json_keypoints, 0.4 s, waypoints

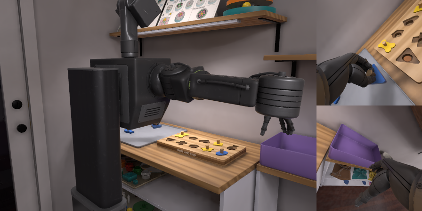R 402 -399 218, 0 1 -100, 85 -52 0, 81, tips 13 -10 103, 18 89 104, 3 90 105, -11 90 102, -24 88 86. L 487 315 113, 0 1 -100, -100 10 1, 9, tips 13 -29 104, 20 -51 105, 5 -51 105, -8 -35 47, -18 -35 43. Base. Camera -526 -718 480, 70 69 -18, 70 -71 -1
{"right": {"points": [401.6, -399.6, 338.0, 358.7, -372.8, 218.1, 444.5, -425.3, 217.9], "thumb": [12.6, -10.4, 103.3], "index": [17.7, 89.0, 104.3], "middle": [3.3, 89.6, 105.3], "ring": [-10.5, 89.9, 102.2], "little": [-23.7, 87.8, 85.8]}, "left": {"points": [487.9, 313.7, 233.2, 472.9, 316.2, 113.3, 501.8, 313.4, 113.2], "thumb": [13.1, -29.2, 103.8], "index": [20.3, -50.8, 105.0], "middle": [5.4, -50.8, 104.5], "ring": [-8.0, -35.2, 47.3], "little": [-18.2, -34.9, 42.7]}, "base": [0.0, 0.0, 0.000]}

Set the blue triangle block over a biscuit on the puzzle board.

{"right": {"points": [401.6, -400.1, 337.8, 358.8, -373.1, 218.0, 444.6, -425.6, 217.7]}, "left": {"points": [490.2, 202.3, 208.9, 481.9, 208.3, 88.9, 498.4, 197.0, 88.8], "thumb": [14.1, -38.4, 100.7], "index": [19.2, -45.6, 103.2], "middle": [5.2, -46.9, 102.7], "ring": [-8.1, -34.9, 47.5], "little": [-18.0, -34.9, 42.7]}, "base": [0.1, -0.1, 0.000]}
